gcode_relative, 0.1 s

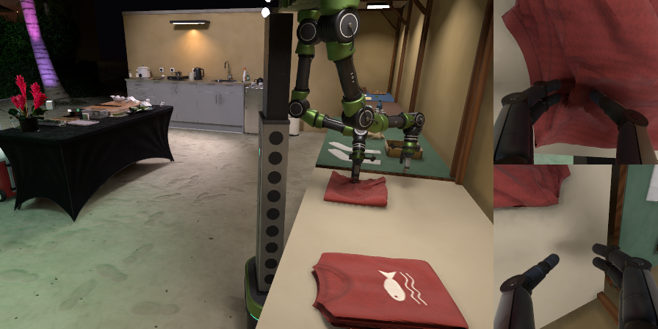R 543 -8 914, 14 38 -91, 31 86 40, 49, tips 0 -34 145, 12 33 147, -12 33 147. L 312 16 836, 0 0 -100, -33 -94 0, 42, tips 0 30 145, 12 -30 146, -12 -30 146. Base. Camera -311 -1538 1448, 4 95 -32, 100 -4 1

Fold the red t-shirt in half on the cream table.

T1 G91 G1 X0.0 Y0.0 Z0.0 A0.0 B0.0 C0.0 S49.7
T2 G91 G1 X0.1 Y1.4 Z0.4 A0.0 B0.0 C0.0 S27.3
T2 M100 (index) 0.0 1.5 -0.1
T2 M100 (middle) 0.0 1.5 -0.1
